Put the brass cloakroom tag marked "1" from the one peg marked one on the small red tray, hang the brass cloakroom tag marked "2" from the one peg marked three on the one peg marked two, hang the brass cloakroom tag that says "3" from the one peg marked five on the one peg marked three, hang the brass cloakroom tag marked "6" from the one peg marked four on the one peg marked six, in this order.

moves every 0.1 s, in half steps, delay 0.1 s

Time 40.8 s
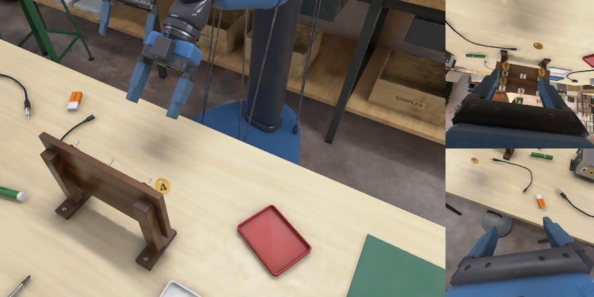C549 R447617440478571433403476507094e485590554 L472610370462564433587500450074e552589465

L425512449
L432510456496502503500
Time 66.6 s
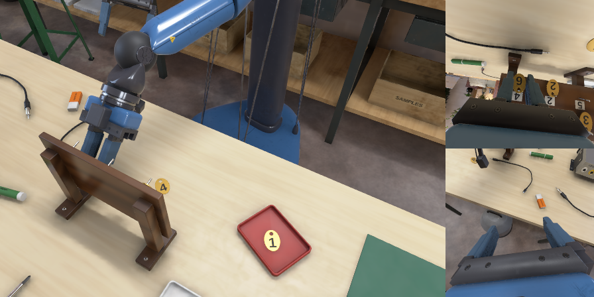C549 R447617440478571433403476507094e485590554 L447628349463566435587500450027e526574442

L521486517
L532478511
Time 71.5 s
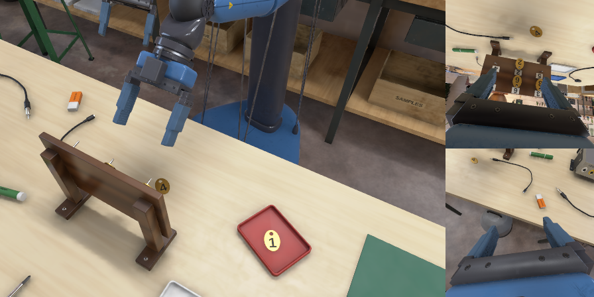C549 R447617440478571433403476507094e485590554 L472610355463566435587500450094e545585454

done
